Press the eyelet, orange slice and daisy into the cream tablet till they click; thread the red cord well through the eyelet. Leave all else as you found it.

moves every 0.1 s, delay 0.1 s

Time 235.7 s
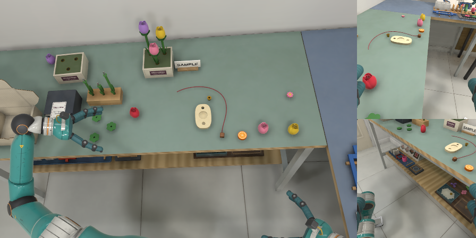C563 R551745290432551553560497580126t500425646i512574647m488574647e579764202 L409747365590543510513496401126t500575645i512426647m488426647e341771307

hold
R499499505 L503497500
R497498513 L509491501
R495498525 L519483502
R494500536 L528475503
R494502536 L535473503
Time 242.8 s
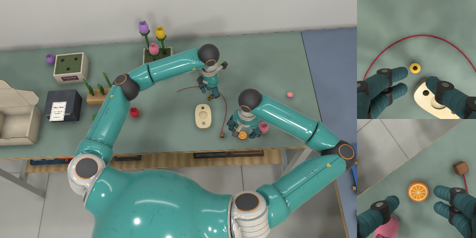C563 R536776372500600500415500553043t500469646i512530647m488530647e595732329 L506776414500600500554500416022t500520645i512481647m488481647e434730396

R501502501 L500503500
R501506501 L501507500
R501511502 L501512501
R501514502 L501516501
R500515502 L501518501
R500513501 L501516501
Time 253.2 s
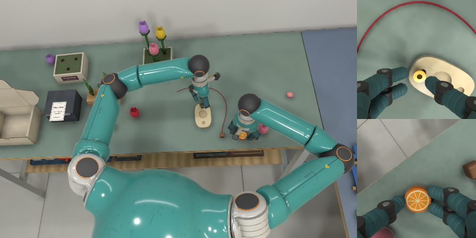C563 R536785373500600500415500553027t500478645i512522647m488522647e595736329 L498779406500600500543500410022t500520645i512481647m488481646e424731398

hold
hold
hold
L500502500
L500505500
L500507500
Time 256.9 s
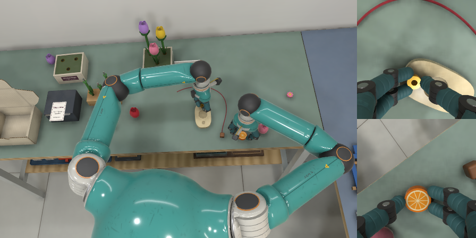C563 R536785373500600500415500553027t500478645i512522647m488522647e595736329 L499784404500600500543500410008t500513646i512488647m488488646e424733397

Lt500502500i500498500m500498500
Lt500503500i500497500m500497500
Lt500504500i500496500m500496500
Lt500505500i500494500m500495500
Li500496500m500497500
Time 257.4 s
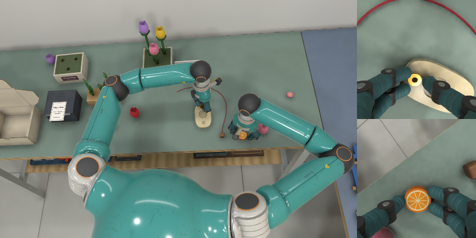C563 R536785373500600500415500553027t500478645i512522647m488522647e595736329 L499784404500600500543500410016t500517646i512484647m488484646e424733397

Lt500503500
Lt500501500
hold
Lt500499500
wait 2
L500498500
L499496501
L498495505
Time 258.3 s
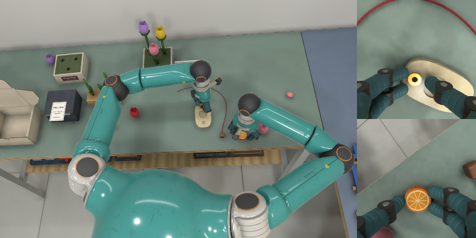C563 R536785373500600500415500553027t500478645i512522647m488522647e595736329 L499783404500600500543500410020t500519646i512482647m488482646e425733397

L496496509
L494498511
L494500511
L497502508
L499503504
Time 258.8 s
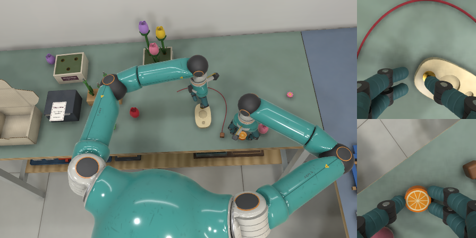C563 R536785373500600500415500553027t500478645i512522647m488522647e595736329 L497782409500600500543500410020t500519646i512482647m488482646e423732398

L499506501
L499509500
L499512500t500501500
L499514501
L499514501
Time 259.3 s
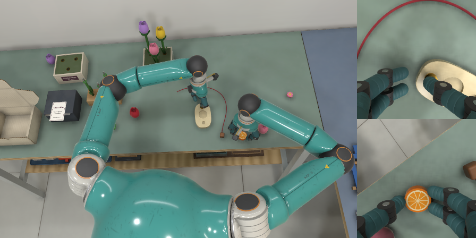C563 R536785373500600501415500553027t500478645i512522647m488522647e595736328 L497784409501600499543499410018t500517644i512482647m488482646e422733398

Lt500504502
Lt500504503
Lt500505504
R500500502 L498512502
R500497502 L498508502t500506504
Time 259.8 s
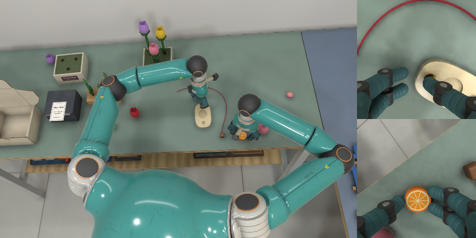C563 R536785373500600501415500553027t500478645i512522647m488522647e595736328 L497784409502600499543498410017t500517644i512482647m488482646e422733398

R498493503499499500500 L498503502t500506504
R491489507499494500500 L497493503503500501500t500506504
R482486512500489500500 L494482504505502499500t500505503
R470486518500482500500 L487475510510505496500t500501500
R460488524500476500500e469489539 L480476517516508493500t500497498
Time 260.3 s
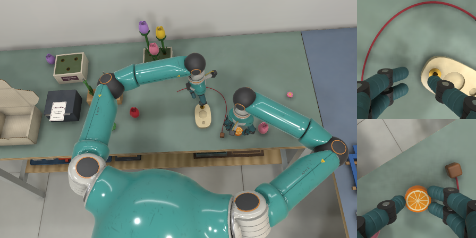C563 R529779378500600500408500539027t500478645i512522647m488522647e589735338 L494777412504600507540505408024t500523648i512482647m488482646e418729399

R455493527500472500500e464488540 L473481524521510491500
R454497528501472500500e460495537 L468486527525512490500t500497498
R455503527500472500500 L467491528526512491500
R459505525500474500500 L470495525525511493500
R469506519501481500500 L477499519519508496500
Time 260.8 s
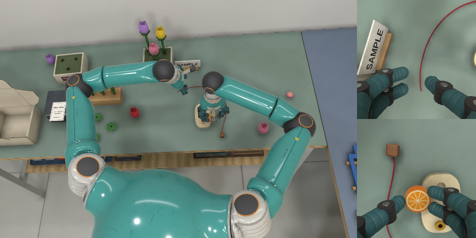C563 R505778393500600499401500488027t500478645i512522647m488522647e568733357 L479770427525585546524540412020t500519645i512482647m488482646e389727395

R479504513501487500500 L485500512512505497500
R490502506 L494500506506503499500
L498500502
R501500500501500501500
hold
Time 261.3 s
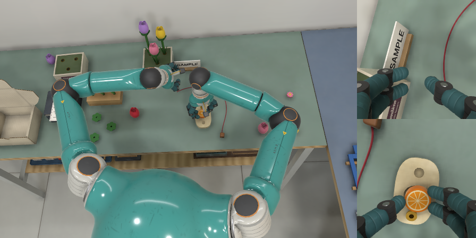C563 R499779396500600500403500477027t500478645i512522647m488522647e563733360 L475769430530579554520550416020t500519645i512482647m488482646e383728393

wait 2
Lt500503501i500497501m500497501
Lt500516505i500484504m500484504
Lt500533505i500469504m500466505
Lt500546500i500454500m500452500
Lt500540496i500463497
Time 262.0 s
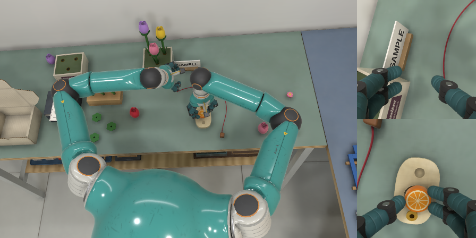C563 R499779396500600501403500477027t500478645i512522647m488522647e563733359 L475770430529579554521550416064t500541651i512461651m488460652e383728393

Lt500524496i500473495m500474495
Lt500512497
Lt500506498
hold
R500501501 Lt500499500i500501500m500501500
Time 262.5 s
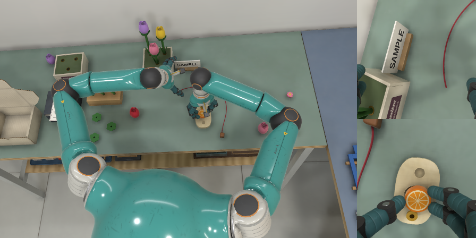C563 R499779396500600501403500477027t500478645i512522647m488522647e563733359 L475770430529579554521550416126t500575646i512427647m488426647e383728393

R500501503 Lt500495502i500504501m500504501
R501503503 Lt500495500i500505500m500505500
R501506503
R501507502 Li500503499m500502499
R500506501 Lt500498499i500503499m500503499
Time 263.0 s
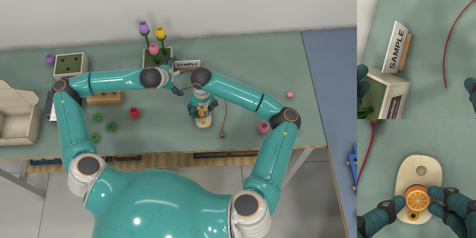C563 R500781397500600500403500477027t500478645i512522647m488522647e563734359 L475770430529579554521550416121t500570646i512432647m488432647e383728393

R500504500 Lt500497499m500503499
Lt500499500i500501500m500500499
Lt500495501i500504501m500503501
Lt500499500i500501500m500501500
Lt500496501i500504501m500505501
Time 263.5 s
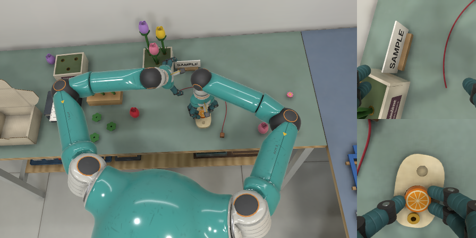C563 R500782398500600501403500477027t500478645i512522647m488522647e563735359 L475770430529579554521550416114t500566646i512436647m488435647e383728393

Rt500502499i500498499m500498499 Lt500501500i500498500m500499500
Rt500499500i500499500m500499500 Lm500499500
Rt500499500i500502500m500502500 Lt500501499
Rt500498500i500503500m500503500
Rt500497500i500504500m500504500
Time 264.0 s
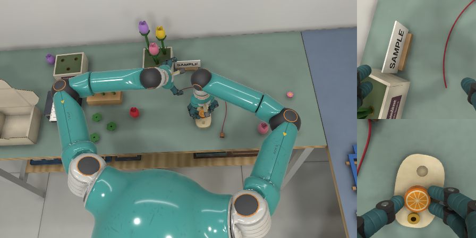C563 R500782397500600501403500477030t500476645i512523647m488523647e563735359 L475770430529579554521550416114t500566646i512435647m488436647e383728393

hold
hold
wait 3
R500496500 Lt500497501
R499492500 Lt500494501i500502500m500502500
R493491498 Lt500495500i500504500m500504500
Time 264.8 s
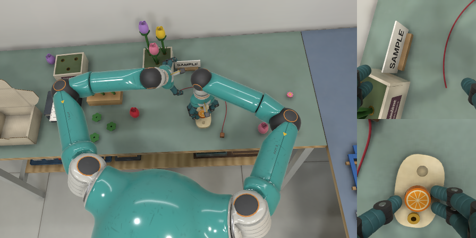C563 R500782397500600500403500477036t500473645i512526647m488526647e563735359 L475770430529579554521550416113t500566645i512435647m488436647e383728393

R487494497
R484498496 Lt500499499i500504499m500504499
R485501496 Lt500495500i500504500m500504500
R489502497 Lt500498500i500504500m500504500
R495503499 Lt500494500i500505500m500505500
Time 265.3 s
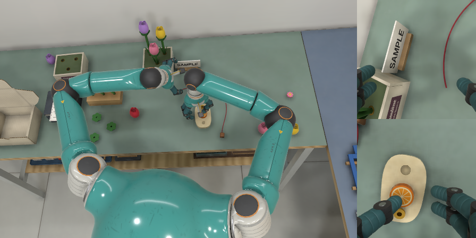C563 R493779396500600501403500477036t500473645i512526647m488526647e558734361 L475770430529579554521550416101t500559645i512441647m488441647e383728393

R499506500 Lt500493500
R500509500 Lt500494500i500508500m500504500
R500510500 Lt500494500i500505500m500505500
R499513500 Lt500501500i500505500m500505500
Rt500499501 Lt500501500i500504500m500505500
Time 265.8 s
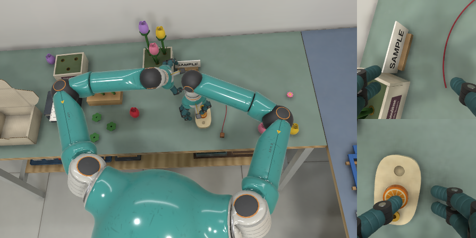C563 R492781396500600501403501477035t500474645i512526647m488526647e557735362 L475769430529579554521550416086t500551646i512449647m488447647e383728393

Lt500499500m500504500
Rt500499502 Lt500497500
Lt500499500m500501500
Lt500496500i500504500m500504500
Rt500499502 Lt500499500i500501500m500501500
L500501502t500496500i500504500m500504500
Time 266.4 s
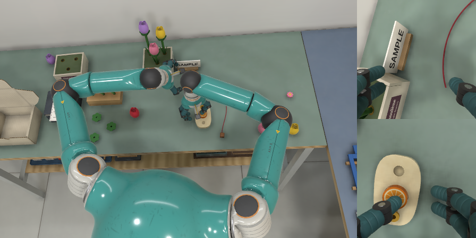C563 R492781396502600502403502477036t500473645i512526647m488526647e556734362 L475769430529579554521550416077t500548646i512454647m488454647e383728393

Rt500499503 Lt500499500i500499500m500499500
Lt500500499
R500512500 Lt500501500i500498500
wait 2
R500508500 L504500502501501500500t500493495i500508492m500509492
R501502500t500499501 L509499503502503501500t500488489i500512487m500512487
